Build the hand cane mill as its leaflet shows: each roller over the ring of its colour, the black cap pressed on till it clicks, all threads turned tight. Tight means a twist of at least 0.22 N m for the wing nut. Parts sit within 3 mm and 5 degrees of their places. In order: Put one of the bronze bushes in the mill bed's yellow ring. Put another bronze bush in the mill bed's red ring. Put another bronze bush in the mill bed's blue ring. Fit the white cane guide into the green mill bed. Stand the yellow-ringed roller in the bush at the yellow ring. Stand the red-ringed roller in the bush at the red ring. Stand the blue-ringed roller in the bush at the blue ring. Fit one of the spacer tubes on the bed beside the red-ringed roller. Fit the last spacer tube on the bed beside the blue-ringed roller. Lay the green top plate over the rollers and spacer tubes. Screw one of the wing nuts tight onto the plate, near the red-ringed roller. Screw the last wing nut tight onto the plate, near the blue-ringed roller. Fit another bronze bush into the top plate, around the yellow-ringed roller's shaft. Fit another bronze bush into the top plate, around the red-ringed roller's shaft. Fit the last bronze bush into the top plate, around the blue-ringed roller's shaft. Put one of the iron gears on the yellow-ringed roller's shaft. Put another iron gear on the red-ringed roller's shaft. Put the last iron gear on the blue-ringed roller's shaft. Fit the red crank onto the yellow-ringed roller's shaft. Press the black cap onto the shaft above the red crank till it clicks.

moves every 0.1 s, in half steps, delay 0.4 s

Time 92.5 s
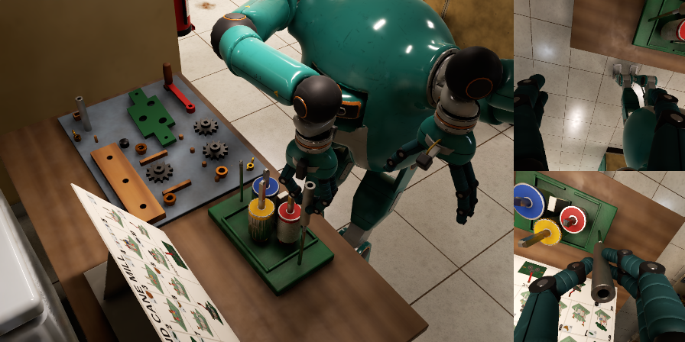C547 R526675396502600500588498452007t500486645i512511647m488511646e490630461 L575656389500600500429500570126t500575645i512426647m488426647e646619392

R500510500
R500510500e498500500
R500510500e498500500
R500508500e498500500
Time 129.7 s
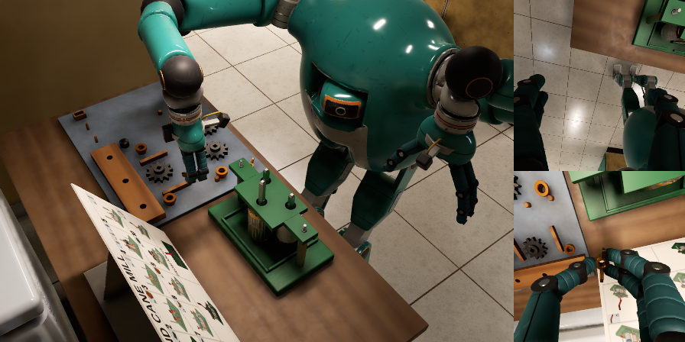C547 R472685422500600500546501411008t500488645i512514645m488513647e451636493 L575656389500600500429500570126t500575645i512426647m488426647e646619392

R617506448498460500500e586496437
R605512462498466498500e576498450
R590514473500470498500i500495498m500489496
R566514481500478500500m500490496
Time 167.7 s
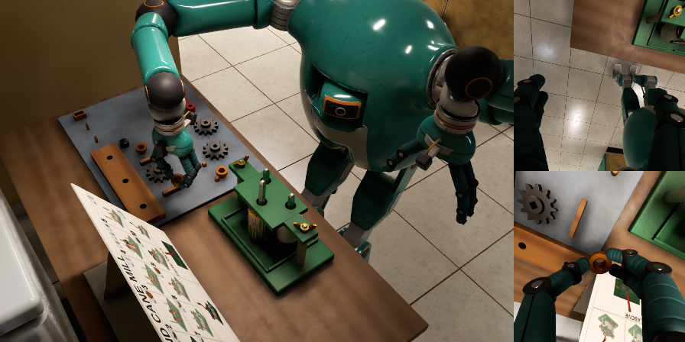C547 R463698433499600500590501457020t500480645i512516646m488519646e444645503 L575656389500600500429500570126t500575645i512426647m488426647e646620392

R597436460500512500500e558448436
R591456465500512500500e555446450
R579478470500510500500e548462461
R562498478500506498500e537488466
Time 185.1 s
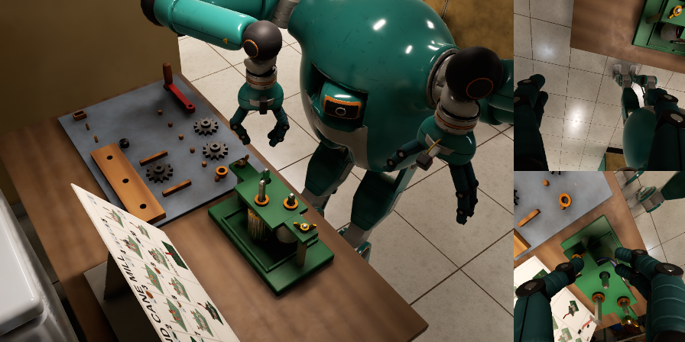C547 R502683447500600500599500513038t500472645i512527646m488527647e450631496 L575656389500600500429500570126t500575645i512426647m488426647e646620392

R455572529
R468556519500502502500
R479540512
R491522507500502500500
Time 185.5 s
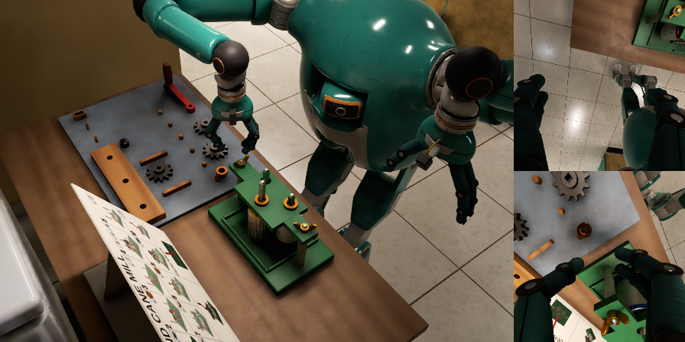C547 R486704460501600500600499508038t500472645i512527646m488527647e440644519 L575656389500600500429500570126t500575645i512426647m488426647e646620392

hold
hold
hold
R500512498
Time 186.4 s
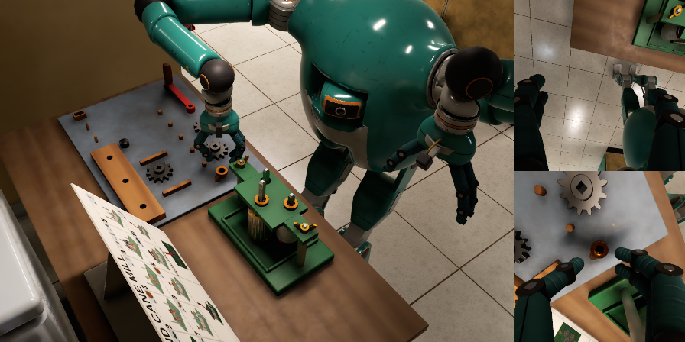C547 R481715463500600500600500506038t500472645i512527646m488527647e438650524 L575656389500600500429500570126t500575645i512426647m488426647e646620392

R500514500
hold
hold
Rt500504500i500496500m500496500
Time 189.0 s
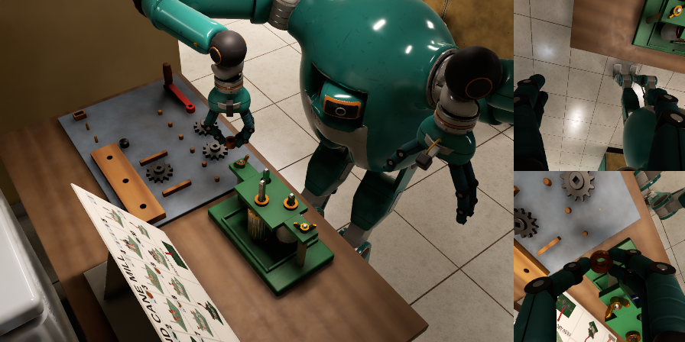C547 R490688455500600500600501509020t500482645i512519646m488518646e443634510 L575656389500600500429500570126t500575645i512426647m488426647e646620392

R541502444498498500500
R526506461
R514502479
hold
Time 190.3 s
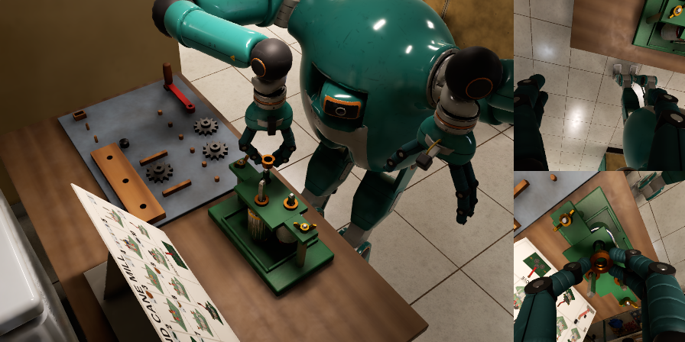C547 R507680429500600500599500513020t500482645i512519646m488518646e458631484 L575656389500600500429500570126t500575645i512426647m488426647e646620392

R500510500
R500510500
R500510500
R500512500
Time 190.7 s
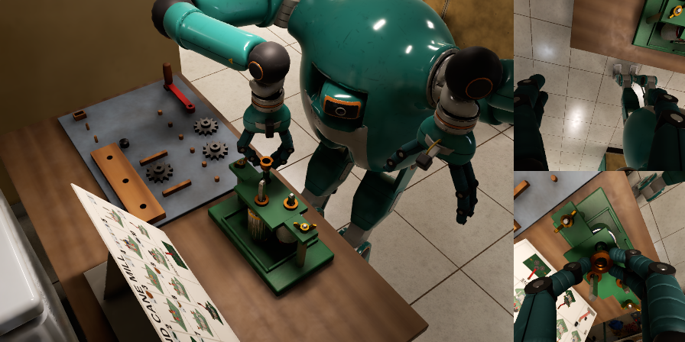C547 R507682429500600501599500513020t500482645i512519646m488518646e458632484 L575656389500600500429500570126t500575645i512426647m488426647e646620392

R500512500
R500510500
R498510498
R500510500i500488496
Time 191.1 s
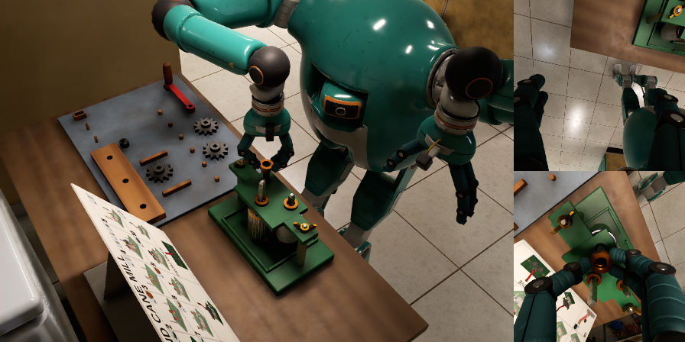C547 R507684429500600501599500513020t500482645i512519646m488518646e457633484 L575656389500600500429500570126t500575645i512426647m488426647e646620392

R500510500
R500510500
R500510500
R500510500
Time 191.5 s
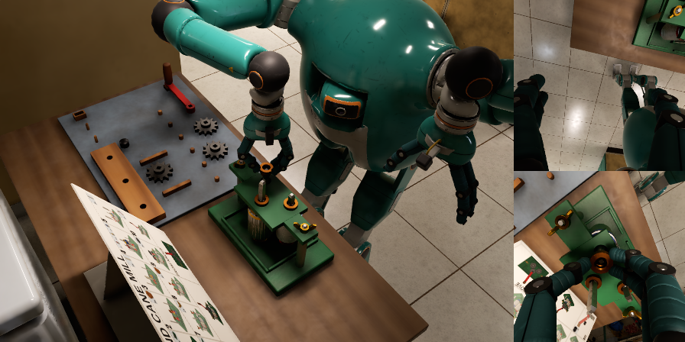C547 R507687429500600501599500513020t500482645i512519646m488518646e457635484 L575656389500600500429500570126t500575645i512426647m488426647e646620392

R500510500
R500512500
R500512500
R500510500
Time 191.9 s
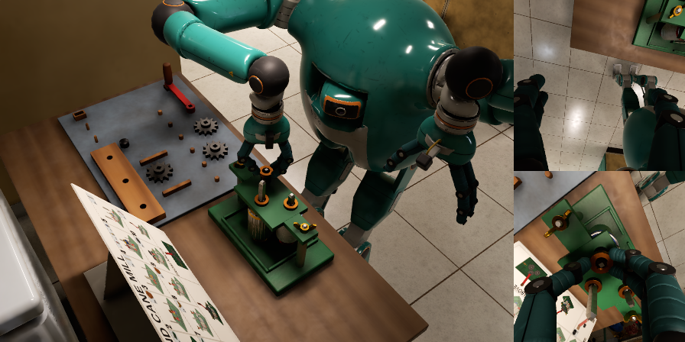C547 R507689429500600501599500513020t500482645i512519646m488518646e457636484 L575656389500600500429500570126t500575645i512426647m488426647e646620392

R500510500
R500510500
R500510500
hold
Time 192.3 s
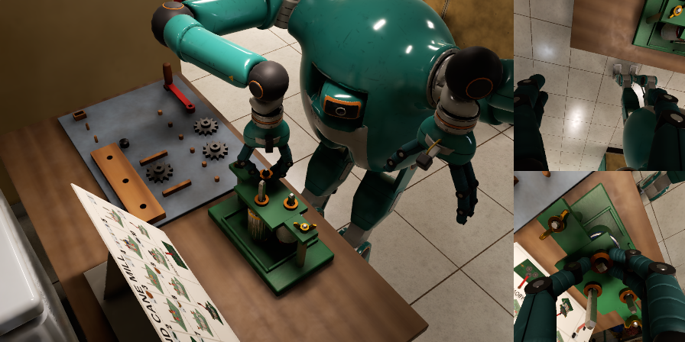C547 R507691429500600501599500513020t500482645i512519646m488518646e457637484 L575656389500600500429500570126t500575645i512426647m488426647e646620392

hold
Rt500510496i500491497m500492497
R498500500t500503499i500497499m500497499
R498498500t500499500i500501500m500501500
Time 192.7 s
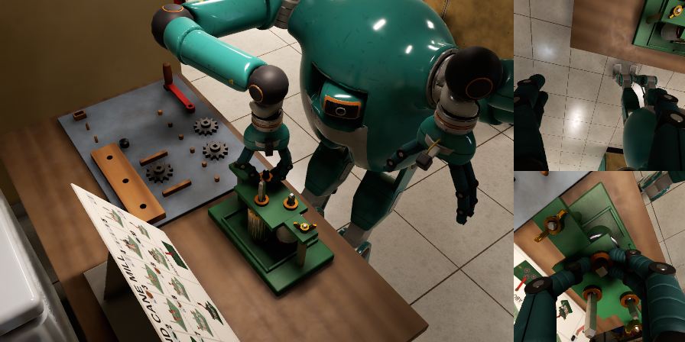C547 R507693429500600501599500513019t500482645i512519646m488518646e457638484 L575656389500600500429500570126t500575645i512426647m488426647e646620392

R500494500t500498500i500502500m500502500
R500476500t500497500i500503500m500503500
R500454502t500496500i500504500m500504500e502470504
R495430509500506500500t500488500i500512500m500512500e503454510
R486418519500514500500t500480500i500519500m500520500e496448522
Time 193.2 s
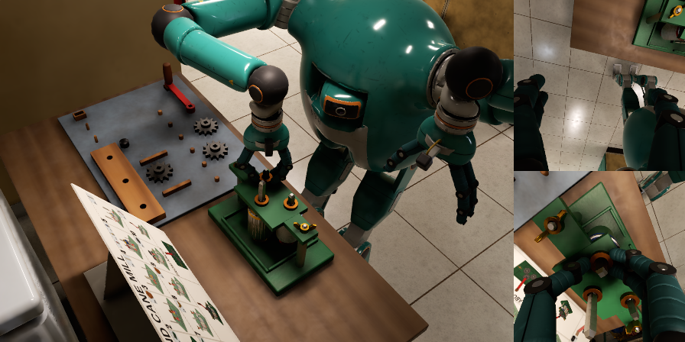C547 R507693429500600501599500513023t500480645i512521646m488519646e457638484 L575656389500600500429500570126t500575645i512426647m488426647e646620392

R461436554500526500500t500481500i500517500m500519500
R436470589500536500500
R424500606500540500500i500505500
R422520608500542500500
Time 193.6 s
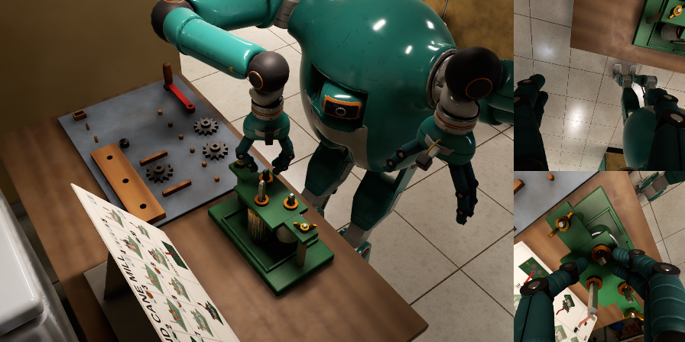C547 R506681430500600500600500510038t500472645i512528646m488527646e457629487 L575656389500600500429500570126t500575645i512426647m488426647e646619392

R424532606502542500500e455508635
R424536606502540500500i500501500
R424538606502540500500
R424538604500540500500
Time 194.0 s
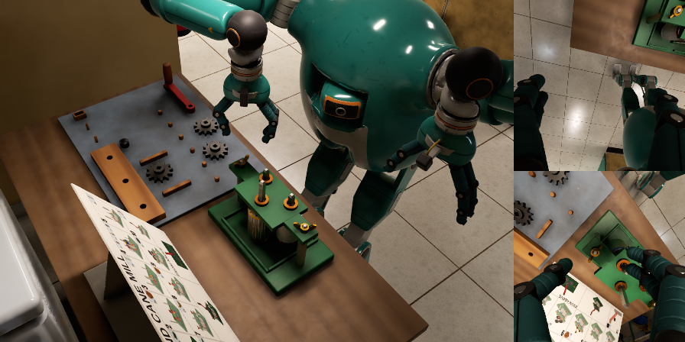C547 R492676449500600500599500483068t500457645i512542646m488542646e444629510 L575656389500600500429500570126t500575645i512426647m488426647e646620392

R424534602500540500500
R425532600502540500500
R432530589502536502500
R441524576500530502500
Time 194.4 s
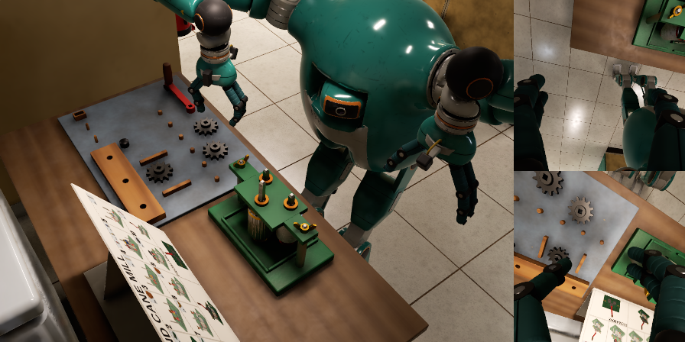C547 R478683470500600500590500457069t500456645i512542646m488543646e440630534 L575656389500600500429500570126t500575645i512426647m488426647e646620392

R455518557500522500500
R468514539500514500500
R484508520502508502500
hold
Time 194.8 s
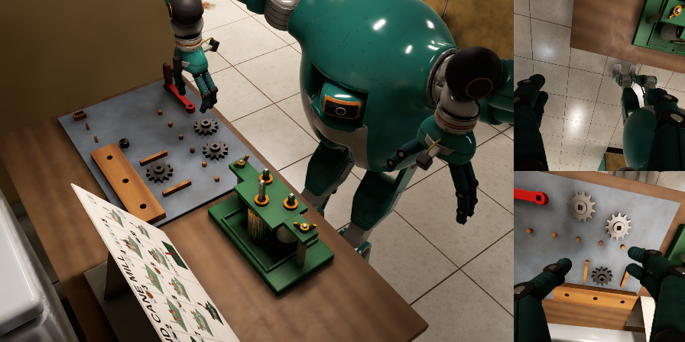C547 R462690491500600500574500432069t500456645i512543646m488543646e446630564 L575656389500600500429500570126t500575645i512426647m488426647e646620392

R500500500500500500500
hold
hold
hold
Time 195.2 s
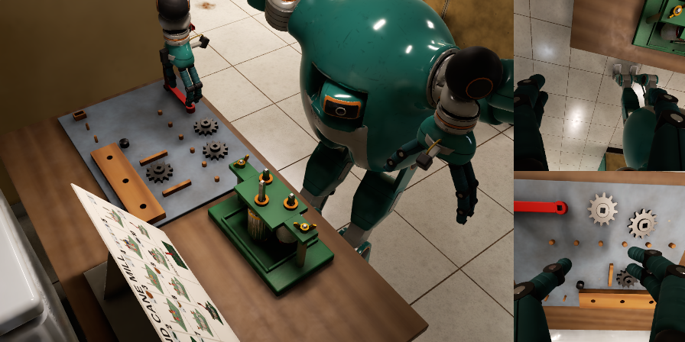C547 R455693500500600500565500424069t500456645i512543646m488543646e452628575 L575656389500600500429500570126t500575645i512426647m488426647e646620392

B501503498
B502509495
B503515491
B504521487
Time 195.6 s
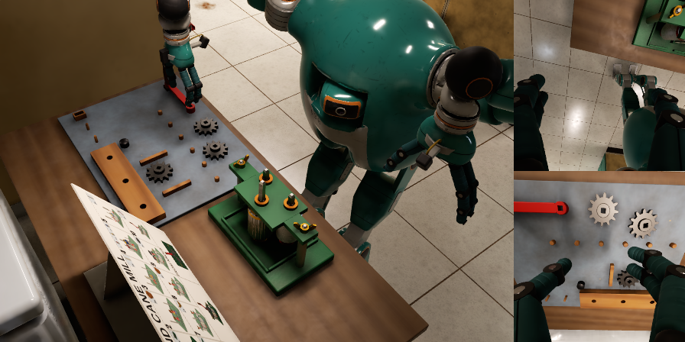C547 R455693501500600500565500424069t500456645i512543646m488543646e452628575 L575656389500600500429500570126t500575645i512426647m488426647e646620392

B506526484
B507530482
B507532481
B508533480
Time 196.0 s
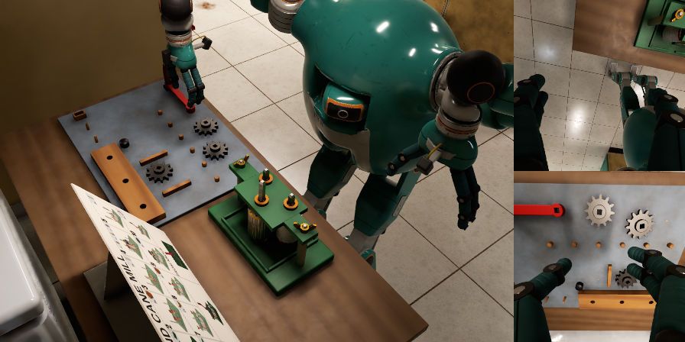C547 R458693499500600500563500422069t500456645i512543646m488543646e457628573 L575656384500600500431500572126t500575645i512426647m488426647e647619385

B508534479
B508534479
B507532481
B506529483
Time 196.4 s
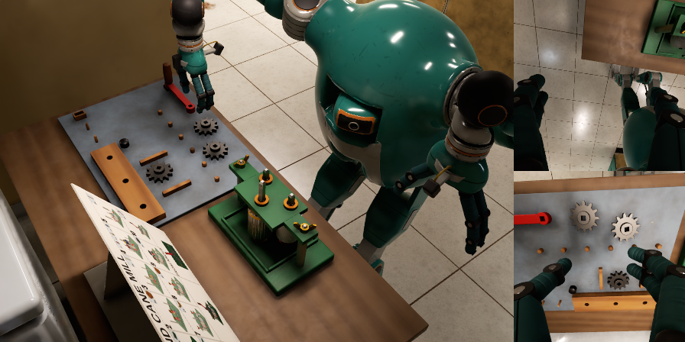C547 R465693493500600500558500418069t500456645i512543646m488543646e469628568 L576656372500600500435500576126t500575645i512426647m488426647e647619369

B505525485
B505520487
B504514491
B502508495
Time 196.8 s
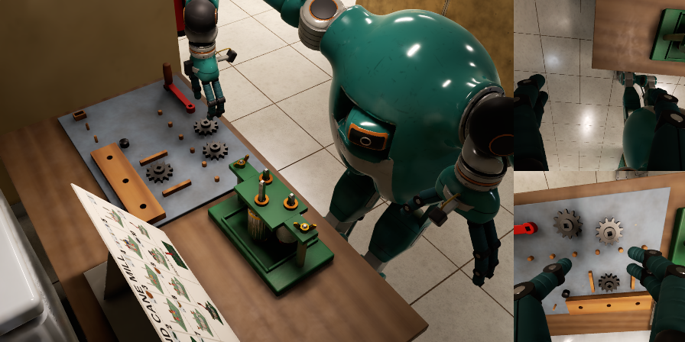C547 R472693487500600500553500415069t500456645i512543646m488543646e480628561 L576656360500600500439500580126t500575645i512426647m488426647e646619353

hold
hold
hold
hold
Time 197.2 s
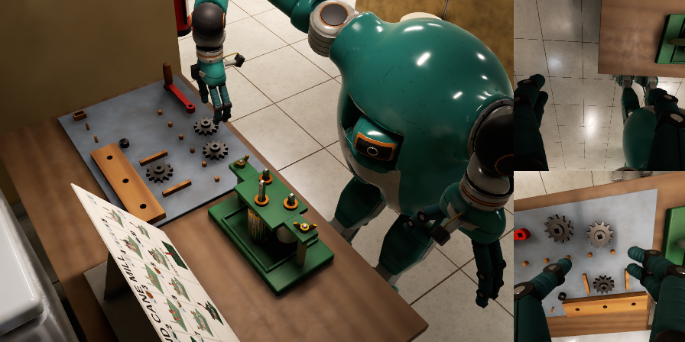C547 R475693484500600500551500414069t500456645i512543646m488543646e485628558 L575656354500600500442500581126t500575645i512426647m488426647e645620345

R500500498
hold
hold
R500516500
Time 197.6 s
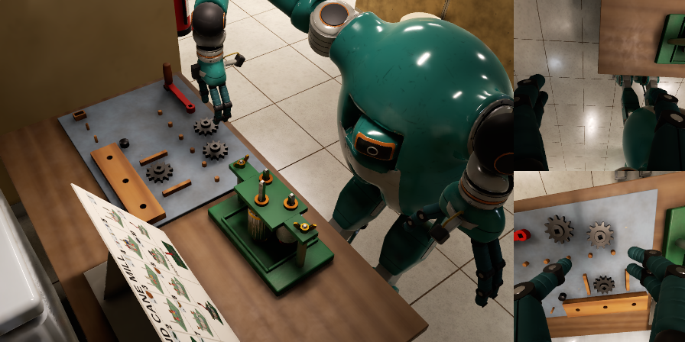C547 R475693484500600500550500414069t500456645i512543646m488543646e485628558 L575656354500600500442500581126t500575645i512426647m488426647e645620345

R500536500
R502552498
R502560498
R502564498
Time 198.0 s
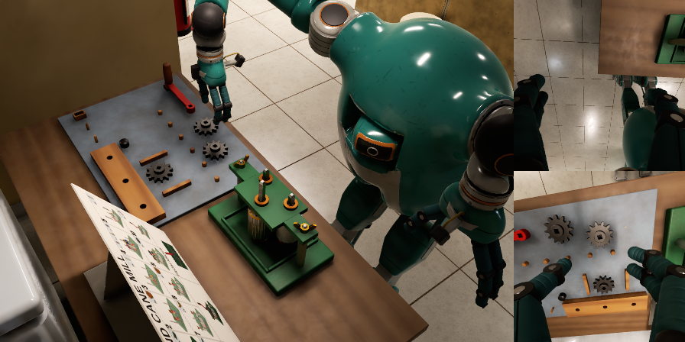C547 R475695484500600500550500414069t500456645i512543646m488543646e485629558 L575656354500600500442500581126t500575645i512426647m488426647e645619345

R502560500
R502548500
R500534498
R500518498
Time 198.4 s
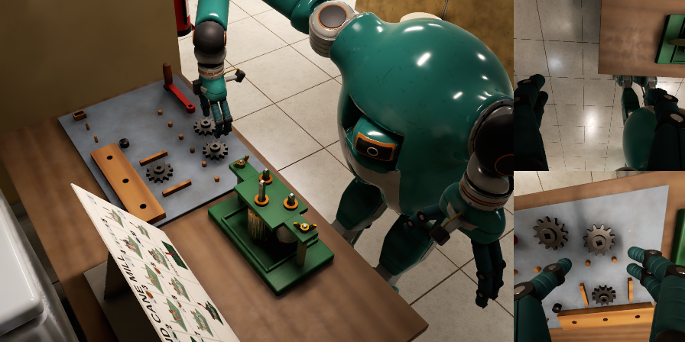C547 R476707484500600500550500414069t500456645i512543646m488543646e483632556 L575656354500600500442500581126t500575645i512426647m488426647e645620345

hold
hold
hold
R500514502
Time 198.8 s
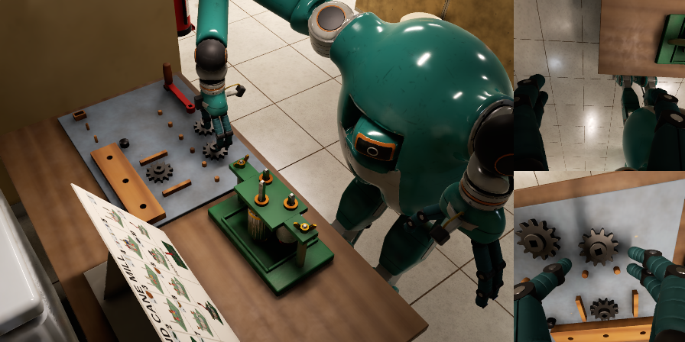C547 R476715484500600500551500414069t500456645i512543646m488543646e481635555 L575656354500600500442500581126t500575645i512426647m488426647e645620345

R500528502502500498500
R500538502
R500540500
R500536500
R500526500
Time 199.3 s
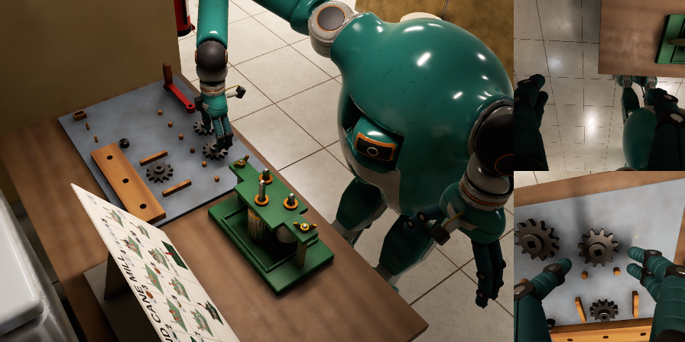C547 R476717484500600500551500414069t500456645i512543646m488543646e480636555 L575656354500600500442500581126t500575645i512426647m488426647e645620345

R500514500
hold
hold
Rt500505500i500496500m500496500
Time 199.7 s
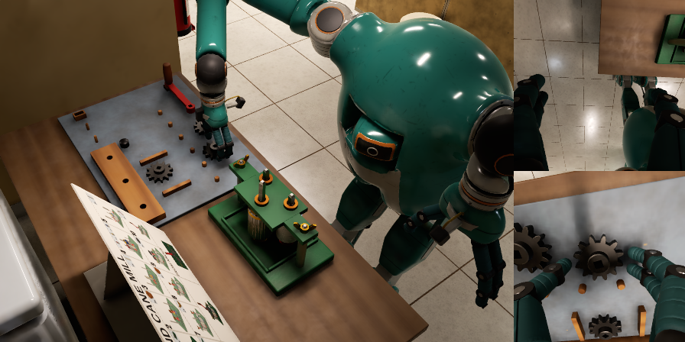C547 R476725484501600501551500414069t500456645i512543646m488543646e479640553 L575656354500600500442500581126t500575645i512426647m488426647e645620345

Ri500495500m500495500
Rt500505500i500495500m500495500
Rt500505500i500495500m500495500
Rt500500501i500495500m500500501
Rt500503500i500498500m500498500
